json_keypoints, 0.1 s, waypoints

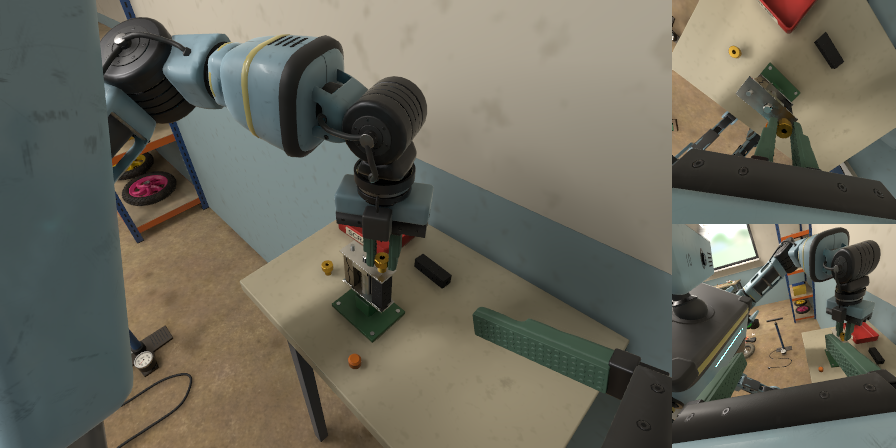R 390 -139 325, -20 94 -29, 98 21 0, 110. L 527 85 156, 0 0 -100, 63 -77 0, 20. Base. Camera 303 -190 541, 37 65 -67, 84 -54 -7
{"right": {"points": [413.7, -251.0, 359.5, 326.0, -152.2, 325.1, 453.2, -125.0, 324.8]}, "left": {"points": [526.7, 85.1, 276.1, 539.4, 70.0, 156.1, 514.4, 100.6, 156.1]}, "base": [0.0, 0.0, 0.000]}

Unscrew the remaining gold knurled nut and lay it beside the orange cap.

{"right": {"points": [413.6, -251.0, 359.5, 326.0, -152.2, 325.1, 453.1, -125.0, 324.8]}, "left": {"points": [525.9, 84.1, 277.9, 536.1, 81.0, 157.9, 517.7, 88.9, 157.8]}, "base": [-0.6, -0.1, 0.000]}
